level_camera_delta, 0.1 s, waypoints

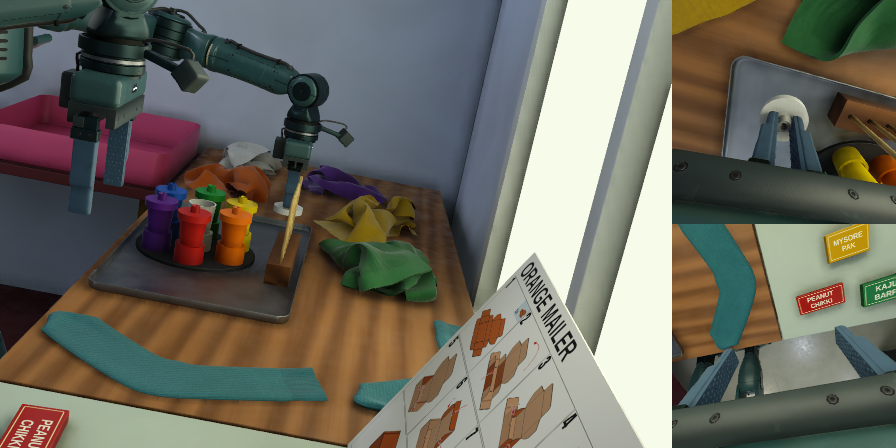R -200 259 908, 0 100 0, -4 0 -100, 110. L -9 433 1657, 0 100 0, -1 0 -100, 15. Base. Camera 1292, 5 27 96, 98 -18 0

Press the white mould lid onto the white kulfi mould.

R501500500 L487483485500500500486 B500500500
